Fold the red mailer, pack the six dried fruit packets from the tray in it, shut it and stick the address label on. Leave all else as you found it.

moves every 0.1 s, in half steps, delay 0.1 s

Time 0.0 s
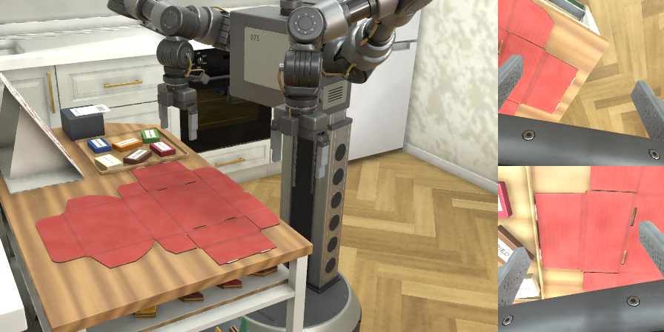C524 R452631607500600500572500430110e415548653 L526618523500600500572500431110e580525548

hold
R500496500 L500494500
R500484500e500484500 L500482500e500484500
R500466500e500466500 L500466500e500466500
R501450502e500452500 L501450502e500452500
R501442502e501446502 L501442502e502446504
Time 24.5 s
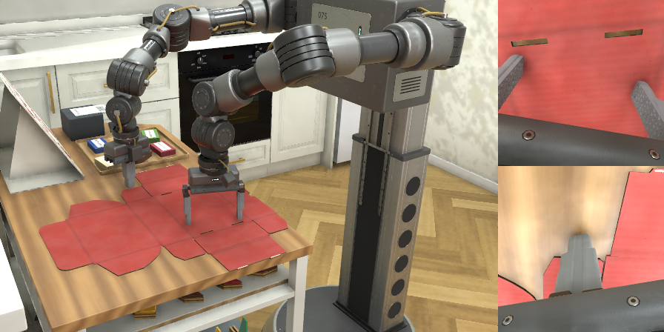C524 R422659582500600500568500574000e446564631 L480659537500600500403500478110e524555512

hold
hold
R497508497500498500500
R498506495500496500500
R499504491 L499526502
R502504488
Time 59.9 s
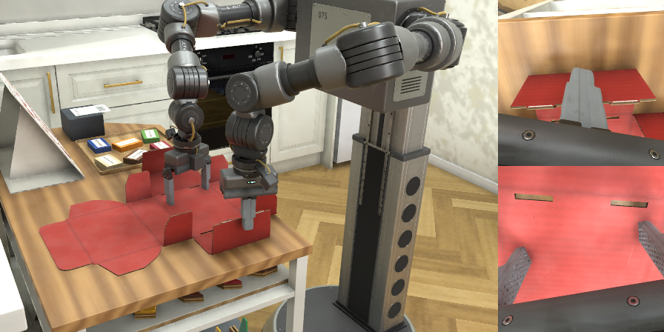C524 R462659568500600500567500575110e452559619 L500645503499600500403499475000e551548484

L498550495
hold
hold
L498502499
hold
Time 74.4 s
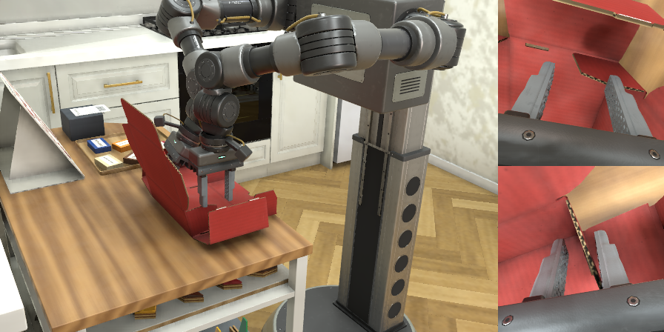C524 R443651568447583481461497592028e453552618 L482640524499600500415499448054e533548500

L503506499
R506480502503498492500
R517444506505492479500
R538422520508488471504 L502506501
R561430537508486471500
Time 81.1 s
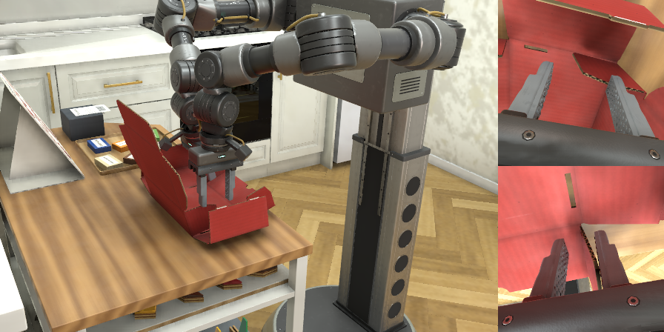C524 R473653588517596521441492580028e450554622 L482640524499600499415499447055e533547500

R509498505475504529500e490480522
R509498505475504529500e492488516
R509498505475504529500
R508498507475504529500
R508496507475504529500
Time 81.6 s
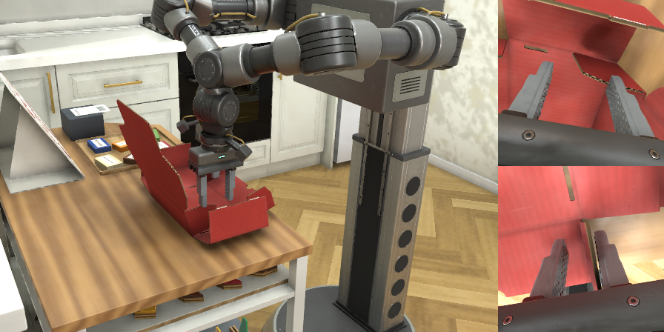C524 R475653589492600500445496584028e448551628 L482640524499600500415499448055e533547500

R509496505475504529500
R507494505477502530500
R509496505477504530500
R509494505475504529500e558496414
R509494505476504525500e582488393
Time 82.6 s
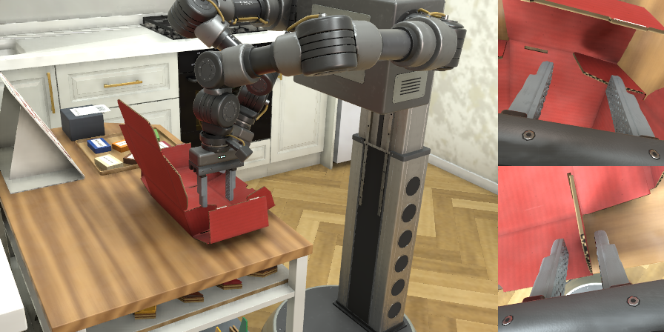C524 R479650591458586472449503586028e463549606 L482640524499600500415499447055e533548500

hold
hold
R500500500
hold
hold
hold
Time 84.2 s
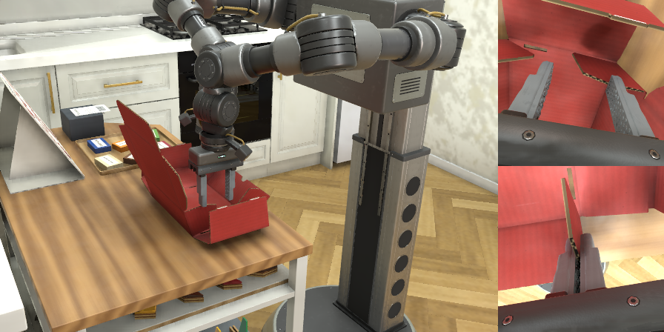C524 R475648589493600506439491579002e451543624 L482640524499600499415499447055e533547500

R487498489518496468500
R486500491518498468500
R486500491518500468500
R486502491518500468500
R486502491518500468500
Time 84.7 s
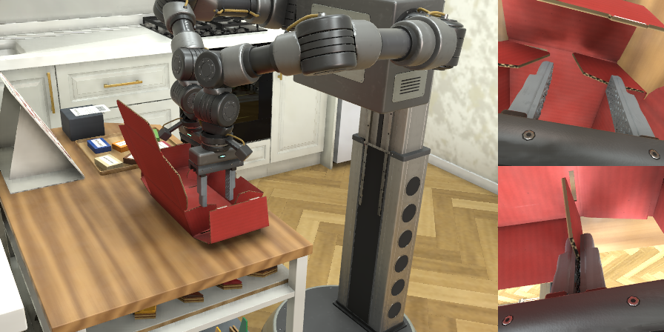C524 R471647587519596523436494577002e451545623 L482640524499600499415499447055e533547500

R488504492517500470500 L502508501501502498529
R492502493509500480500 L512506508505502493500
R498502495503500491500 L523504514506500489500
L519506513
L511510506501500498500
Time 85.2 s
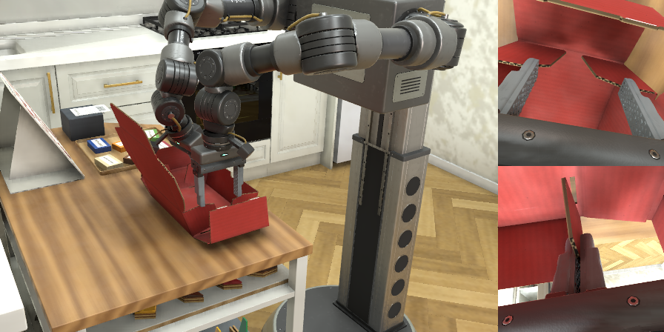C524 R470647585534588532435497576002e455550615 L484639526502600501415502447084e533547500

L504512501496502505500
R499500497498500499526 L503514499494502511500
L502512501495500509500
L503512499499500504500
hold
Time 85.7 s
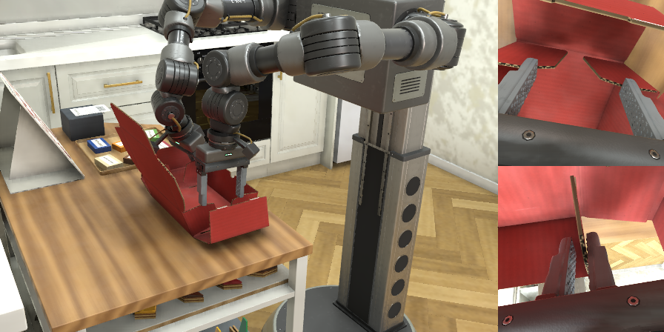C524 R470647585534588532435497576020e455550615 L484639526496600498415495447084e535547498

hold
L502512501
R500500500497500501504
R503488503490506509500
R506476506481512519503
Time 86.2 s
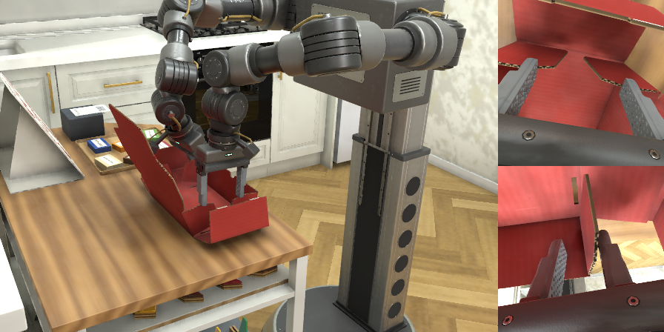C524 R470647585533589530436498576032e455550616 L484639526496600498415496447084e535547498

R507466509474514525500
R509464510472514524507
R507466511471516522500 L504516501
R505472515468516518512e471476583 L503522503501500498500
R502480520465514515500e474484586 L505526504501500496500
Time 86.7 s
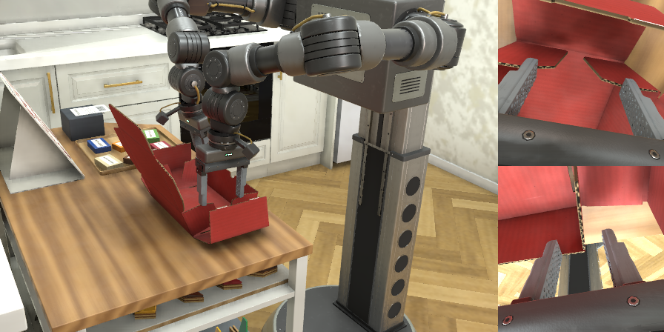C524 R472639588517598506445504584049e446543634 L484640526496600498415496448084e535547498

R498488525464512513514 L504528506502500494490
R494496528463510508500 L504532506
R492502529463508504515 L502534507501502496482
R491504531461508501500
R491504533461508501515
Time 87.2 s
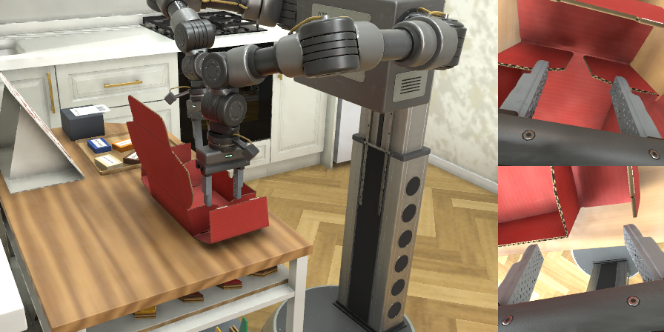C524 R472637594508596474452527584083e439543658 L485641527499600499415499448064e534548499

R489502530461508501500 L500526500501500498497
R486504527461506501513
R471506517461506501500
R451510502465506503500 L503524499
R424514475478506501500
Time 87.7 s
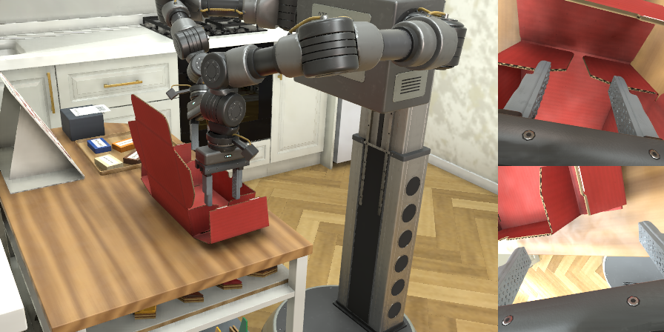C524 R468638601504583444456552573110e439557690 L485641528499600499415499448060e534549500

R409516453e498512493
R401514437498500499500e489498460
R405510439e488496449
R436506460
hold
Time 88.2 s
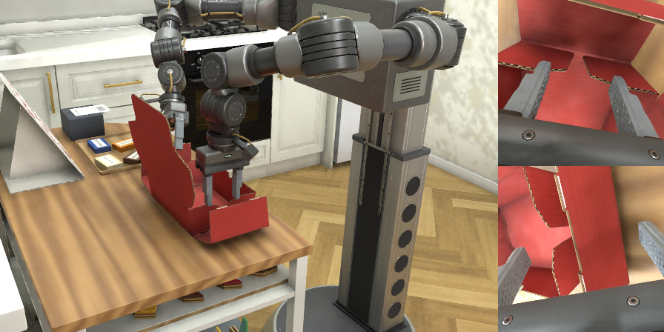C524 R446640590503579438457557570110e440561691 L485641528499600499415499448060e534548499

R493502495
hold
hold
R506526483
R513548470502498501500
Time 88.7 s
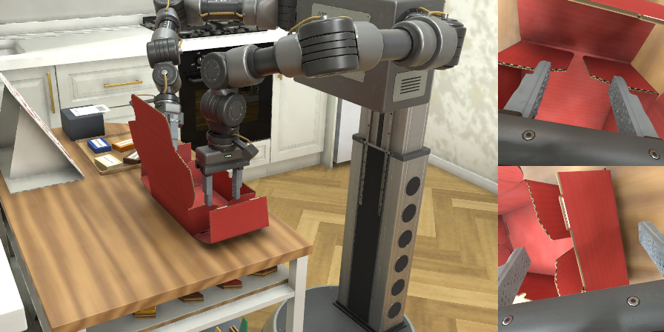C524 R445641589503579438457557570110e439561689 L485641528499600499415499448060e534549499

R515552465
R513536469
R513510475
R512488479
R511464474
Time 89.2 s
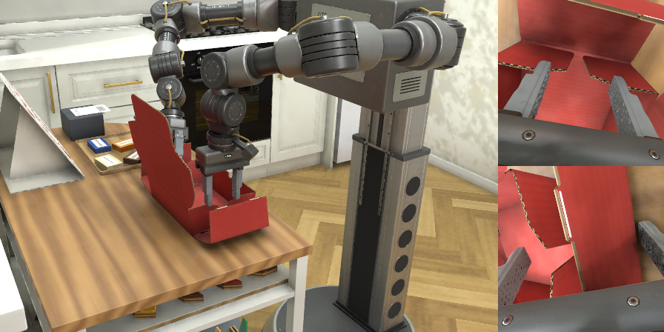C524 R449648582503579439456556570110e438567681 L485641528499600499415499448060e534549499

R516450467
R522454457
R524468456500500500492e496474456
R521480459
R516486466498500499478
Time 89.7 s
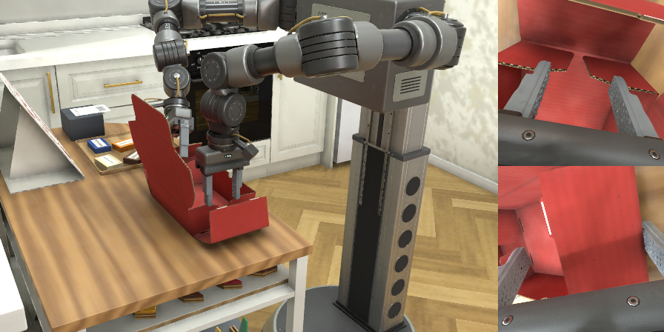C524 R454638575503579439456556571110e437561674 L485641528499600499415499448060e534549499

R511494474
R507500481500500500478
R501506490
R496510499501500498478
R492514506
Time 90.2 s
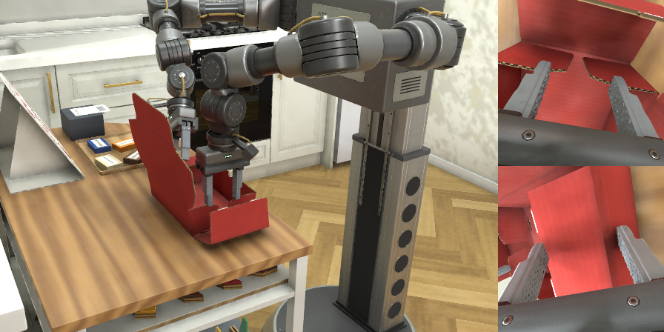C524 R456638571502579439456555571064e437560668 L485641527499600499415499448060e534549499

R492516506500500500493
R495516502511502510500
R498516499522502521500
R500516494529502527500
R500518494530504528500
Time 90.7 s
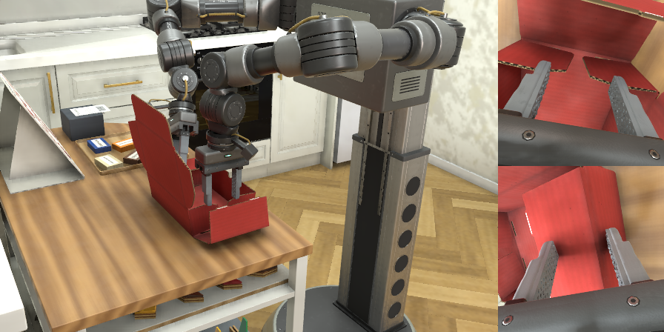C524 R455641573495584447453545576050e437559665 L485641528499600499415499448060e534549499

R498522495530504530500
R495526496527504531497e527470387
R495530496525504532500e533484389
R495532496521504531494e536496398
R493534495519502526500e534508416
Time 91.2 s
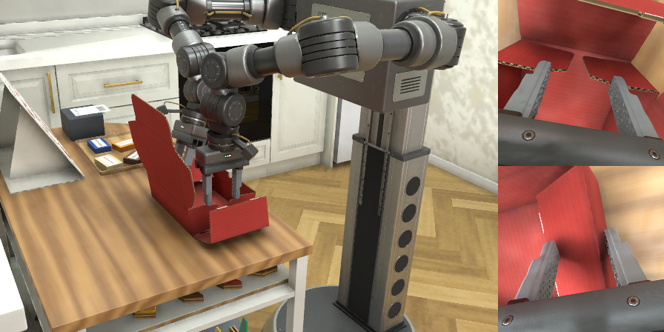C524 R455646572471590467448514584044e442552640 L485641528499600499415498448060e534549499

R491534495514500520492e527516435
R492532499512500513500
R492532499510500508490
R490530505508500503490
R489532507504500499490
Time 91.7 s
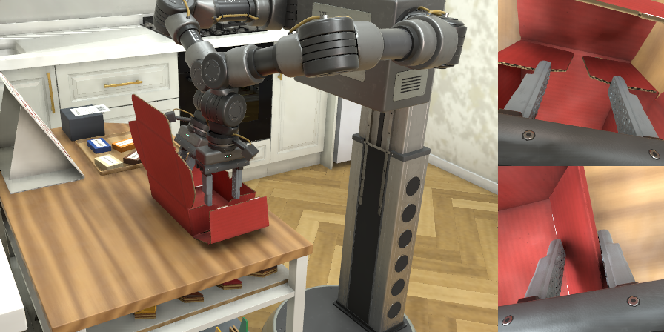C524 R454650573458588476447498585034e449553626 L485641528498600499415498448060e534549499

R485532512504502499490
R485530514504502499490
R485528514503500499490 L503524497501500496500
R485528512501500498490
R485526512503502499490 L500524500
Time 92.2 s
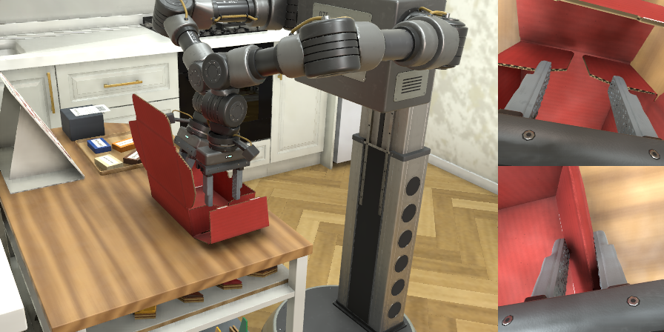C524 R453651574459587474447501585025e447554628 L485641527498600500415498447059e534549499

R486524510504502499490
R488522509504502499490
R488522509504500499490
R489520507504500499490
R489520507504500499491
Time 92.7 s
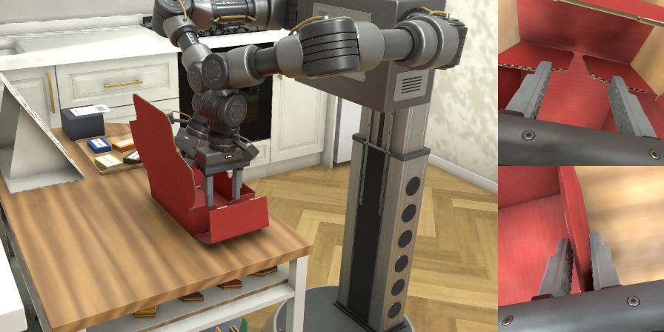C524 R453652575459587473447501585017e446555630 L485641527498600499415498447058e534549499

R490518505504502499492
R490518503504502499492
R490516503504500499493
R494516500503500499494 L502524501
R494516500503500499494
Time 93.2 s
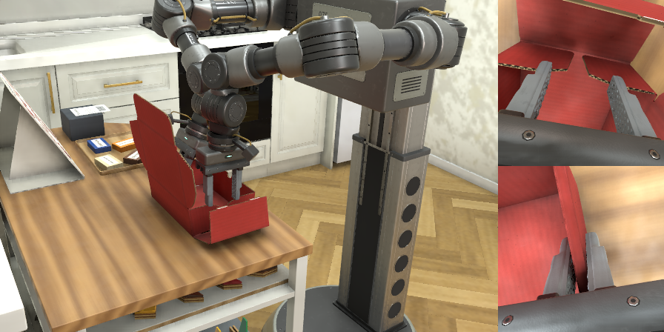C524 R452652575459588474447501585011e446555630 L485641527499600499415498448058e534549499

R494514500503500499495
R494514498504500499495
R494514498503500499495
hold
hold
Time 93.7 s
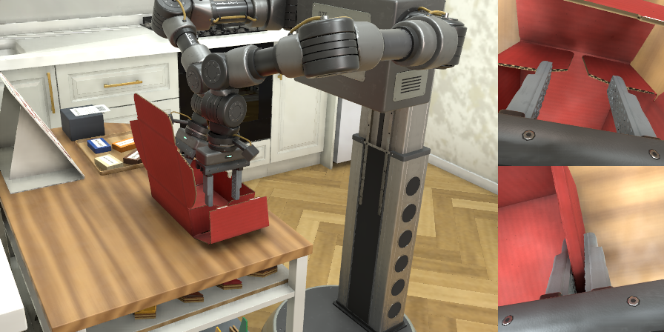C524 R452652575459588474447500585008e446555630 L485641527498600499415498448057e534549499

hold
R495514496503502499508
hold
hold
R494514498501500498508 L503522499
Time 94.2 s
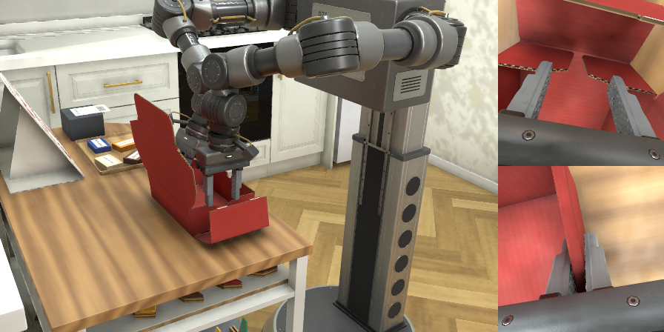C524 R452652575459588475447500585009e447555629 L485641527498600499415498448057e534549499

R495516496
R495518496
R495522496
R497528497
R497532497
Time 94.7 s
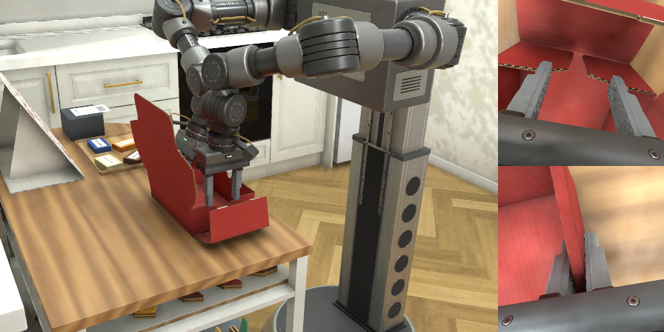C524 R452654575459588475447500585010e447556629 L485641527498600499415498448057e534549499

R496534499
R496538499
R496542499
R495542496
R495544496
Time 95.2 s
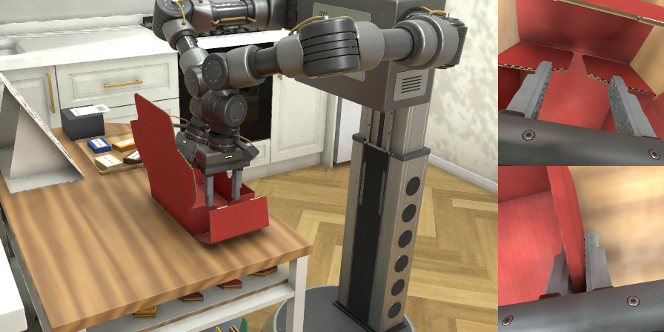C524 R452655576461589477447500585009e446557630 L485641527498600499415498447057e534549499

R493544495
hold
hold
R491540495495500509515
hold
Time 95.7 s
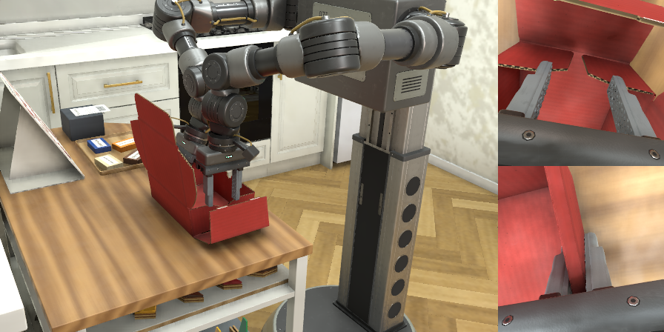C524 R452656576463590478448500585009e446558630 L485641527498600499415498447057e534549499

hold
hold
L502522501
R487538495
R487540495
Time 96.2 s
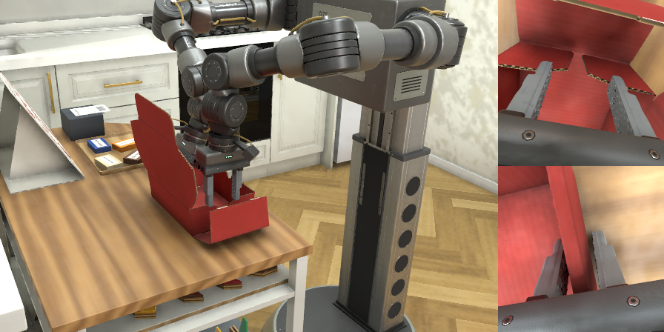C524 R453656576466591477446501584024e446558631 L485641527498600499415498447057e534549499

hold
hold
hold
R486530497 L503492499503510499506
R486520497 L503464497501520503508
L502452494501530509500
